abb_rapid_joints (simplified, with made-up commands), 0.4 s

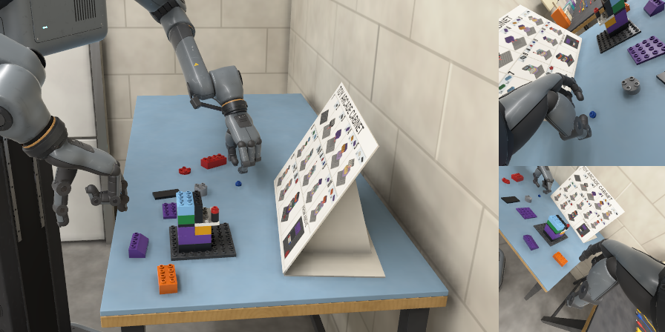R joints 6 110 -34 130 114 -21 -36, 418 -328 193, 0 0 -100, 64 76 0, 52, tips 17 0 124, 28 93 125, 6 44 75, -13 40 67. L joints -7 67 -41 120 29 -30 19, 408 239 45, 0 1 -100, -80 60 1, 17, tips 17 -23 108, 26 -69 109, 6 -44 75, -13 -40 67. Torso joints 794. Base. Camera 954 -977 617, -36 85 -39, 92 40 2
T_ROB_R: MoveAbsJ [5.6,110.1,-34.5,129.7,114.0,-21.2,-36.5], v10, fine, tool0;
T_ROB_R: g_MoveTo 52.3;
T_ROB_R: Set_thumb [16.6,-0.5,123.5];
T_ROB_R: Set_index [27.8,92.8,124.9];
T_ROB_R: Set_middle [5.6,43.8,74.8];
T_ROB_R: Set_ring [-13.1,40.3,66.6];
T_ROB_L: MoveAbsJ [-7.0,67.2,-41.5,120.4,29.5,-30.5,18.5], v10, fine, tool0;
T_ROB_L: g_MoveTo 16.7;
T_ROB_L: Set_thumb [16.9,-23.2,107.6];
T_ROB_L: Set_index [26.0,-69.3,109.3];
T_ROB_L: Set_middle [5.6,-43.6,74.6];
T_ROB_L: Set_ring [-13.1,-40.3,66.7];
Set_torso [793.8];
Set_base [0.0,0.0,0.0];

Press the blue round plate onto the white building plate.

T_ROB_R: MoveAbsJ [5.6,110.2,-34.5,129.7,114.1,-21.1,-36.6], v10, fine, tool0;
T_ROB_R: g_MoveTo 52.9;
T_ROB_R: Set_thumb [16.8,-1.2,123.7];
T_ROB_R: Set_index [27.9,92.9,124.8];
T_ROB_R: Set_middle [5.6,43.7,74.4];
T_ROB_R: Set_ring [-13.2,40.3,66.7];
T_ROB_L: MoveAbsJ [-6.2,63.4,-43.6,115.1,28.2,-28.3,16.7], v80, fine, tool0;
T_ROB_L: g_MoveTo 16.8;
T_ROB_L: Set_thumb [16.9,-22.5,107.4];
T_ROB_L: Set_index [26.0,-69.7,109.3];
T_ROB_L: Set_middle [5.6,-43.6,74.0];
T_ROB_L: Set_ring [-13.1,-40.3,66.8];
